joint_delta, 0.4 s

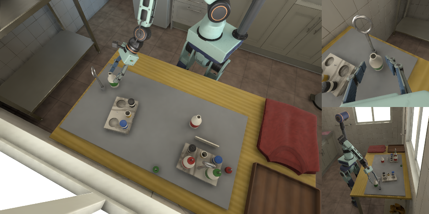R joints 51 41 36 121 -141 25 -53, 588 -210 103, 63 -24 -74, -35 -94 0, 70. Torso joints 421. Base. Camera 792 343 803, -32 -29 -90, -71 71 2

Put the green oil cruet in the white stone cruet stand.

R501568504471471534494500 B500500500
